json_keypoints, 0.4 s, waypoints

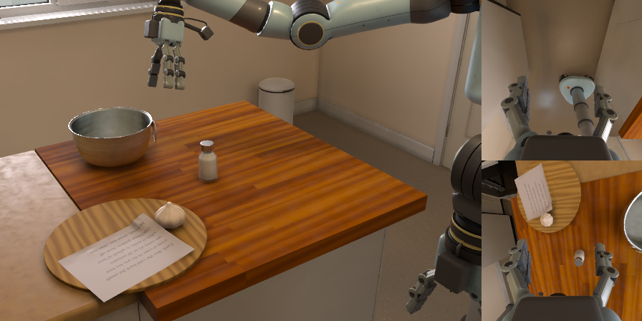R 618 -534 1176, 28 22 -93, -5 -97 -25, 104. L 615 241 1075, 0 0 -100, 0 -100 0, 104. Camera 1105 507 1565, -50 -75 -45, -83 55 0
{"right": {"points": [584.7, -561.3, 1288.3, 620.5, -474.4, 1191.3, 614.9, -594.4, 1160.9]}, "left": {"points": [614.7, 240.5, 1195.3, 614.6, 178.7, 1075.2, 614.7, 302.7, 1075.5]}}

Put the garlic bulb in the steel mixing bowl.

{"right": {"points": [665.5, -394.2, 1338.2, 664.8, -333.0, 1217.8, 679.0, -456.2, 1218.9]}, "left": {"points": [614.2, 240.8, 1195.7, 614.1, 178.8, 1075.7, 614.2, 302.8, 1075.7]}}
